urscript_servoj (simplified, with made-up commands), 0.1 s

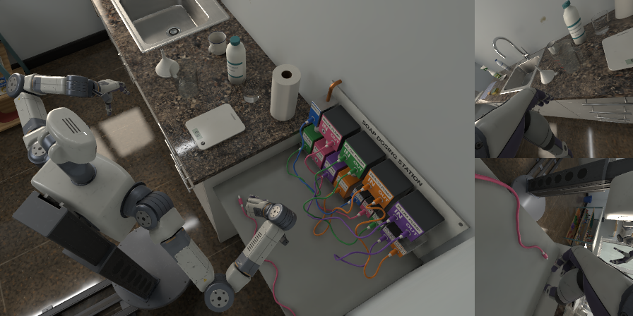R joints -34 51 55 110 109 -100 -142, 331 -472 103, 70 20 -69, -50 83 -27, 16, tips 15 26 124, 15 69 125, 6 44 74, -10 40 66, -21 39 60. L joints 93 60 -60 140 79 -102 75, 402 198 272, 0 0 -100, -100 0 0, 96, tips 15 12 123, 21 -106 124, 4 -106 125, -13 -107 122, -28 -104 102. Torso joints 633. Base. Camera -152 -688 1375, 42 26 -87, 47 -88 -4
right: servoj([-0.5923, 0.8976, 0.9683, 1.9175, 1.8951, -1.7522, -2.4763])
right: rq_move(213)
right: set_thumb([0.015, 0.026, 0.124])
right: set_index([0.015, 0.069, 0.125])
right: set_middle([0.006, 0.044, 0.074])
right: set_ring([-0.010, 0.040, 0.066])
right: set_little([-0.021, 0.039, 0.060])
left: servoj([1.6222, 1.0441, -1.0442, 2.4442, 1.3836, -1.7879, 1.3031])
left: rq_move(0)
left: set_thumb([0.015, 0.012, 0.123])
left: set_index([0.021, -0.106, 0.124])
left: set_middle([0.004, -0.106, 0.125])
left: set_ring([-0.013, -0.107, 0.122])
left: set_little([-0.028, -0.104, 0.102])
set_torso([0.633])
set_base([0.000, 0.000, 0.0000])

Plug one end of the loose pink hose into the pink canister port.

right: servoj([-0.5574, 0.8938, 0.7863, 1.8956, 2.0369, -1.7450, -2.5137])
right: rq_move(214)
right: set_thumb([0.014, 0.026, 0.124])
right: set_index([0.015, 0.068, 0.125])
left: servoj([1.6242, 1.0433, -1.0428, 2.4426, 1.3861, -1.7891, 1.3026])
set_torso([0.632])
set_base([0.000, 0.000, -0.0002])
